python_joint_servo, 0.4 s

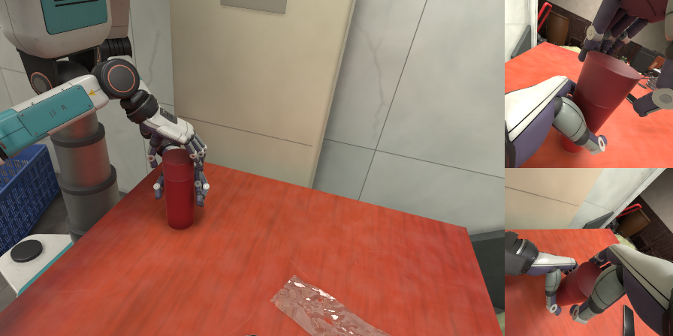R joints 4 33 -56 133 -2 -74 36, 282 -17 180, 1 0 -100, 87 50 1, 87, tips 14 -4 121, 21 100 120, 4 97 123, -13 96 119, -28 94 102. L joints -24 17 -30 102 19 -7 50, 289 -28 89, 18 -84 -52, -98 -22 1, 83, tips 14 1 122, 21 -97 121, 4 -95 123, -12 -98 120, -27 -92 103. Torso joints 441. Camera 598 -579 594, -20 81 -55, 95 30 9
right.servo_j([0.065, 0.579, -0.973, 2.328, -0.032, -1.294, 0.620])
right.gripper.move(0.087)
right.move_thumb(0.014, -0.004, 0.121)
right.move_index(0.021, 0.100, 0.120)
right.move_middle(0.004, 0.097, 0.123)
right.move_ring(-0.013, 0.096, 0.119)
right.move_little(-0.028, 0.094, 0.102)
left.servo_j([-0.413, 0.289, -0.526, 1.777, 0.332, -0.114, 0.881])
left.gripper.move(0.083)
left.move_thumb(0.014, 0.001, 0.122)
left.move_index(0.021, -0.097, 0.121)
left.move_middle(0.004, -0.095, 0.123)
left.move_ring(-0.012, -0.098, 0.120)
left.move_little(-0.027, -0.092, 0.103)
torso.move(0.441)

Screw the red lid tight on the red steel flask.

right.servo_j([0.067, 0.579, -0.972, 2.333, -0.029, -1.300, 0.619])
right.gripper.move(0.084)
right.move_thumb(0.015, -0.004, 0.122)
right.move_index(0.021, 0.099, 0.121)
right.move_middle(0.004, 0.099, 0.123)
right.move_ring(-0.013, 0.099, 0.119)
right.move_little(-0.028, 0.097, 0.101)
left.servo_j([-0.414, 0.291, -0.525, 1.779, 0.333, -0.113, 0.882])
left.gripper.move(0.086)
left.move_thumb(0.015, 0.005, 0.122)
left.move_index(0.021, -0.099, 0.120)
left.move_middle(0.004, -0.100, 0.123)
left.move_ring(-0.013, -0.102, 0.120)
left.move_little(-0.028, -0.099, 0.100)
